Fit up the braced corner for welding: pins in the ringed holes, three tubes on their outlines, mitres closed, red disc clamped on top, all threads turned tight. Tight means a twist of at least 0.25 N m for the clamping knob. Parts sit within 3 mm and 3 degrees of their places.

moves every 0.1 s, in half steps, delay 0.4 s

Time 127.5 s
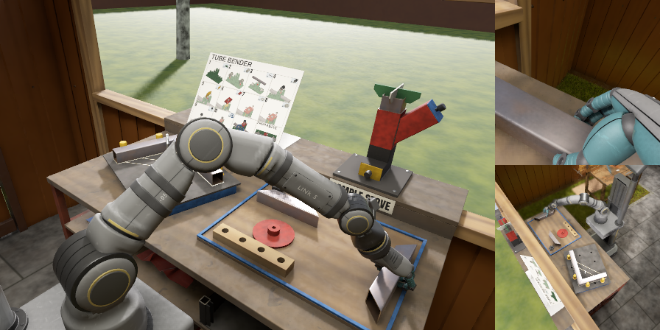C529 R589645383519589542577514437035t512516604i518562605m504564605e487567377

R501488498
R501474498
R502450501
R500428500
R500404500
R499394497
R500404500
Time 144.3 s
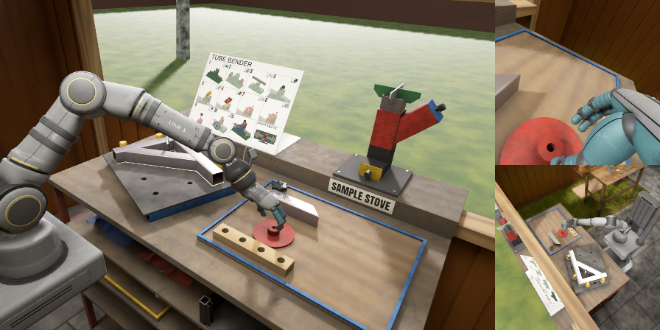C529 R524637419525594523569500428044t513511605i517568605m503567605e420564425

R508530509501500498500
R510536509
R509536511
R508530507
R506520506
R503510503
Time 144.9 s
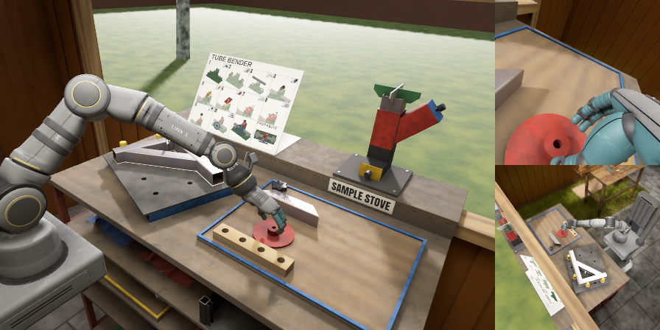C529 R525642421525594524569500428044t513511605i517568605m503567605e422567427

hold
R500502500
Rt500506500i500494500m500494500
Rt500511500i500489500m500489500
Rt500512500i501488500m500488500
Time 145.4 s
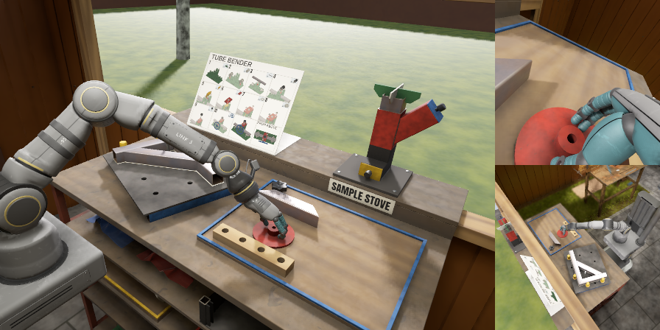C529 R526646422525594524569499428044t513511605i517568605m503567605e424569429

Rt500502500i500498500m500499500
Rt501511497i500495498m500499499
Rt501521493i499488496m500497498
Rt502525492i499485495m500494498
Rt502522492m500494498
Rt502524492i500482495m500491498
Ri500482494
